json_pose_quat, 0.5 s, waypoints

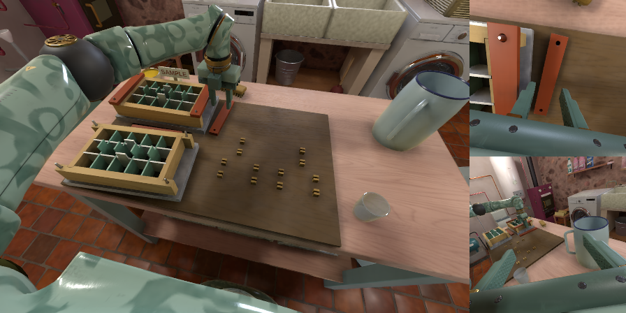R 422 -484 275, 58 80 -13, 81 -59 0, 110. L 628 169 74, 1 0 -100, -9 -100 0, 40. Base. Camera 155 16 461, 58 13 -81, 22 -97 0
{"right": {"position": [0.422, -0.484, 0.275], "rotation": [0.301, -0.671, -0.341, -0.586], "gripper": 0.110}, "left": {"position": [0.628, 0.169, 0.074], "rotation": [0.001, -0.999, 0.047, -0.003], "gripper": 0.040}, "base": [0.000, 0.000, 0.000]}

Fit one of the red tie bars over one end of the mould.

{"left": {"position": [0.628, 0.169, 0.026], "rotation": [0.001, -0.999, 0.043, -0.002]}}
